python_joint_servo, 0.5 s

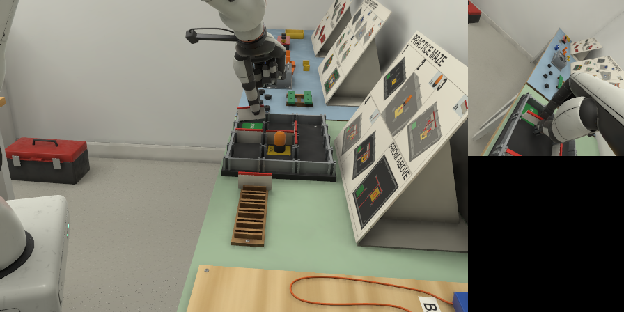R joints -23 18 101 34 39 -88, 616 340 81, 15 1 -99, 39 92 7, 0, tips 21 57 176, 23 78 178, 9 64 89, -15 60 80, -31 59 73. Torso joints 377. Camera 297 -704 442, 23 88 -41, 97 -24 1
arm.servo_j([-0.400, 0.308, 1.754, 0.589, 0.678, -1.532])
arm.gripper.move(0.000)
arm.move_thumb(0.021, 0.057, 0.176)
arm.move_index(0.023, 0.078, 0.178)
arm.move_middle(0.009, 0.064, 0.089)
arm.move_ring(-0.015, 0.060, 0.080)
arm.move_little(-0.031, 0.059, 0.073)
torso.move(0.377)

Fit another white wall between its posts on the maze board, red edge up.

arm.servo_j([-0.399, 0.319, 1.762, 0.609, 0.673, -1.548])
arm.move_thumb(0.023, 0.075, 0.170)
arm.move_index(0.026, 0.061, 0.171)
arm.move_little(-0.030, 0.059, 0.073)
